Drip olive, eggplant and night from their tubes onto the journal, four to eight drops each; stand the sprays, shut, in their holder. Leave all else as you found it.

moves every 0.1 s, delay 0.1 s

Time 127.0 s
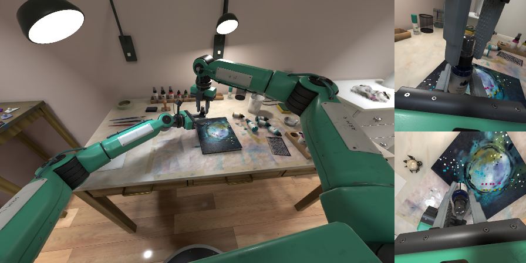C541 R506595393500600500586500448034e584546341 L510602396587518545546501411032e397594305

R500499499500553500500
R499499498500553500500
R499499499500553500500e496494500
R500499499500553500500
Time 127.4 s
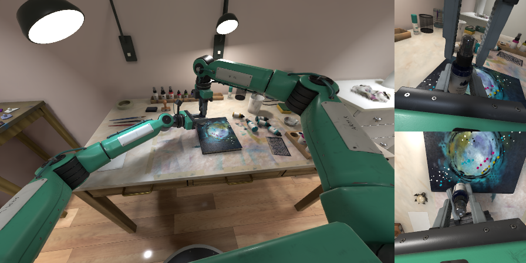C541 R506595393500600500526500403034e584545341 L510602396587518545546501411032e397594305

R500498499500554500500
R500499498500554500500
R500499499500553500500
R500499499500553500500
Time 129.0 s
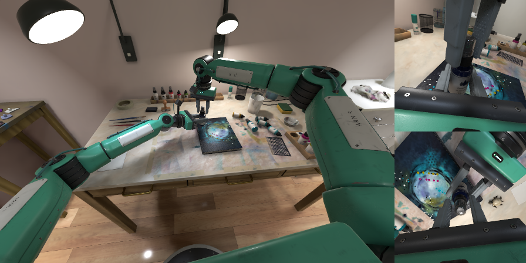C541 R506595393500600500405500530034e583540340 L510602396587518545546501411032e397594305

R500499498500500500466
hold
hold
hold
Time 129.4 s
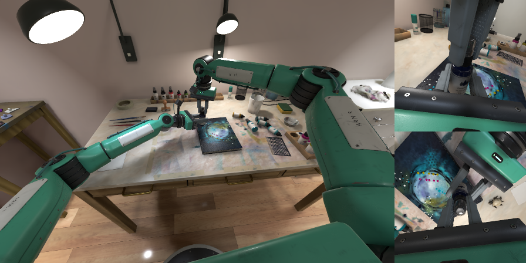C541 R506595393500600500405500530023e584540340 L510602396587518545546502411032e397594305

hold
R500499499500485500500
R500498499500463500500
R500498499500448500500
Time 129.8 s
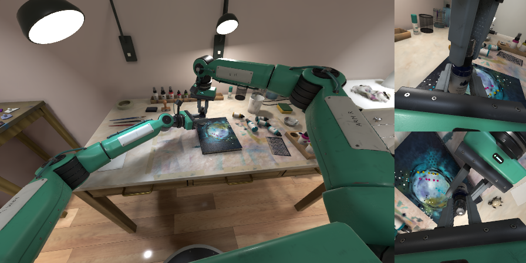C541 R506595393500600500403500523023e584540340 L510602396587518545546502411032e397594305

R500498499500443500500
R500499499500442500500
R500499499500442500500
R500499499501442500500e498503501
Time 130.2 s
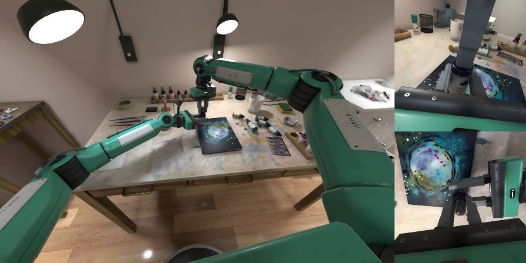C541 R506595393500600500415500448023e584543340 L510602396587518545546501411032e397594305

R500498499501442499500
R500498498501442499500
R500499499500442499500
R501499499500442499500
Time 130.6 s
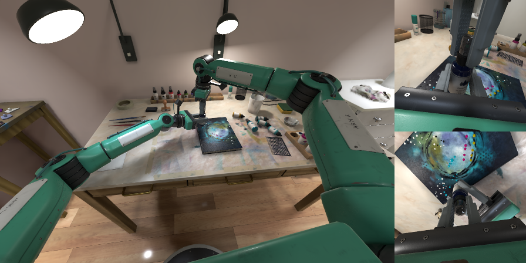C541 R506595393500600500481500402023e584544341 L510602396587518545546502411032e397594305

R501499499501442500500
R500498499501442500500
R500498499501442499500e496500501
R500499499501442499500
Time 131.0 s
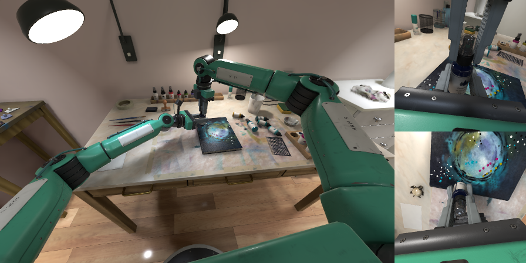C541 R506595393499600500567500426023e584546341 L510602396587518545546502411032e397594305

R500499499501442499500
R500498499501442500500
R500498500501442500500
R500498499501441500500
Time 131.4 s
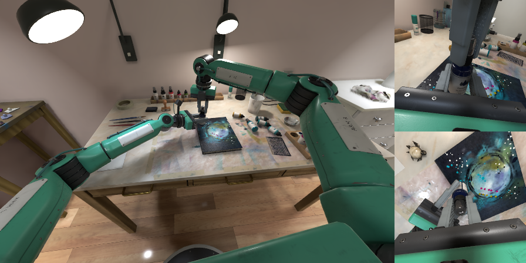C541 R506595393500600500599500489023e584547341 L510602396587518545546502411032e397594305

R500499499501442500500
R500497499501456500500
R500495499500479499500
R500495499
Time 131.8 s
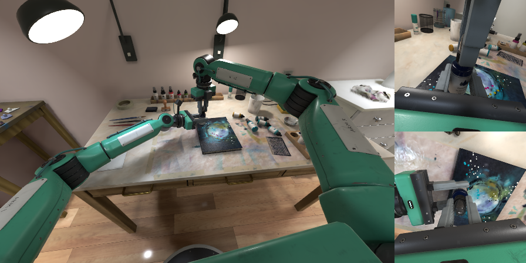C541 R506595393500600500579500561023e584548341 L510602396587518545546501411032e397593305

R499497499500500500500
hold
hold
hold
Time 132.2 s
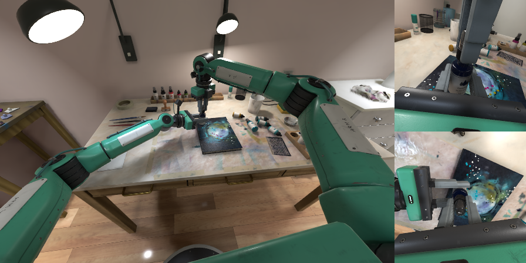C541 R506593393500600500576500565023e583548341 L510602396587518545546501411032e397594305

hold
hold
hold
R500484498
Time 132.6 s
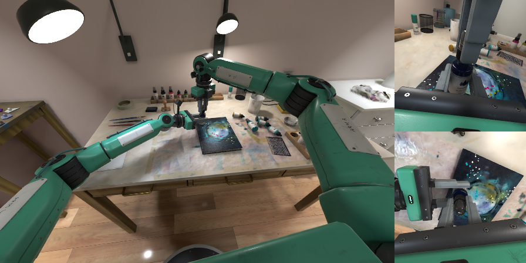C541 R506593393500600500576500565023e583548341 L510602396587518545546501411032e397594305

R500469498
R500458498e492477498
R500458498e491478498
R501465498
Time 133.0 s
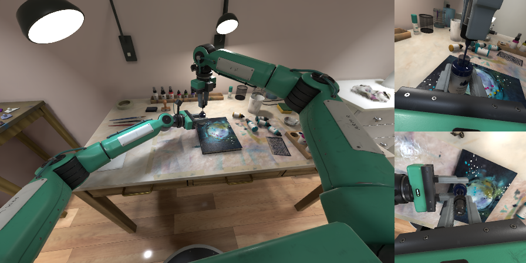C541 R506584393500600500576500565023e583543341 L510602396587518545546501411032e397594305

R503478497
R507489497
R512495495
R516500493
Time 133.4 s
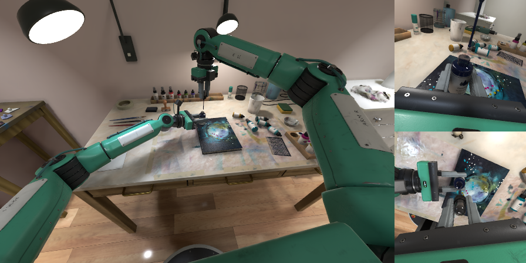C541 R508573392500600500576500565023e584538339 L510602396587518545546501411032e397594305

R519504491
R519511492
R517517493
R515528493
